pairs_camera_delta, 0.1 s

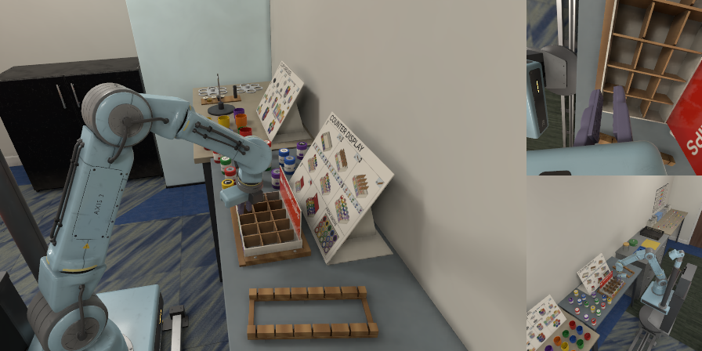R -45 88 961, -10 72 69, 83 -32 46, 15. Base. Camera 694, -4 -85 -52

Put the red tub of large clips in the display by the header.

position x=-3 y=+0 z=+2 rotation rx=+0.8 ry=+2.6 rz=+2.2 | base forward=+0 left=+0 turn_left=+0.0
